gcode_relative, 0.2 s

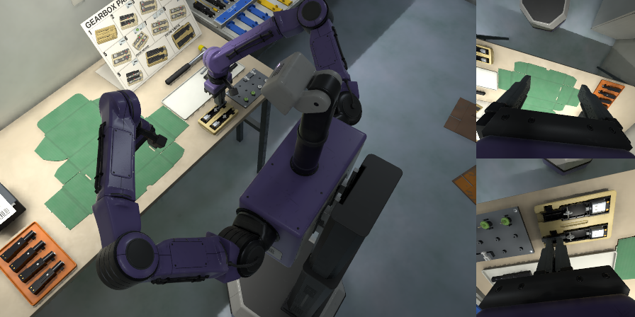R 501 -247 38, 0 0 -100, 11 99 0, 8. L 427 189 309, 0 0 -100, 0 100 0, 94. Base. Camera -108 499 1260, 29 -41 -86, -82 -57 0

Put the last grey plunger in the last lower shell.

T1 G91 G1 X25.9 Y-19.3 Z6.2 A0.0 B0.0 C0.6 S11.6
